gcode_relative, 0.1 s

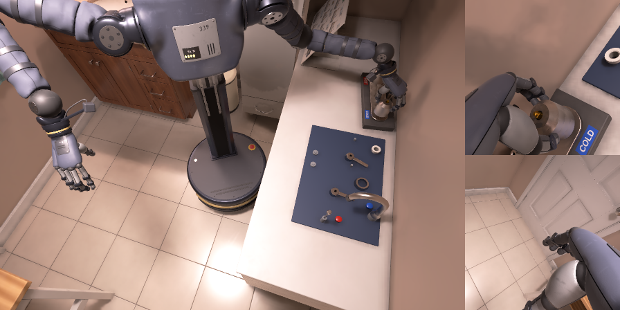R 351 -409 323, 0 0 -100, 100 0 0, 96, tips 15 -12 123, 21 106 124, 4 106 125, -13 107 122, -28 104 102. L 223 702 108, 0 0 -100, -81 -58 0, 47, tips 16 -16 124, 24 -78 125, 7 -78 125, -10 -43 56, -22 -41 51. Base. Camera 800 0 1011, -49 3 -87, 21 97 -8

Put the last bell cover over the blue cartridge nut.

T2 G91 G1 X0.1 Y-0.4 Z-2.4 A0.0 B0.0 C0.0 S32.4
